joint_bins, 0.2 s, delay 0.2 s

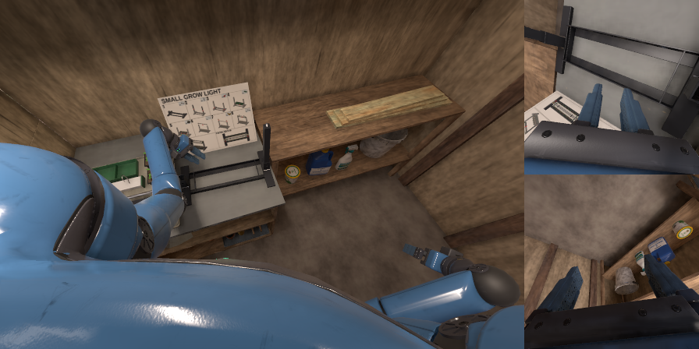R joints 54 -8 131 18 -103 -37, 333 -452 180, 42 -7 -91, 17 98 0, 94. L joints 40 28 71 34 -111 2, 515 429 130, 16 -55 -82, -51 67 -54, 30. Torso joints 742. Base. Camera 95 19 852, 49 14 -86, 27 -96 0

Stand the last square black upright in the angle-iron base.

128 128 128 128 128 128 255 134 125 136 114 127 93 81 128 128 128 128
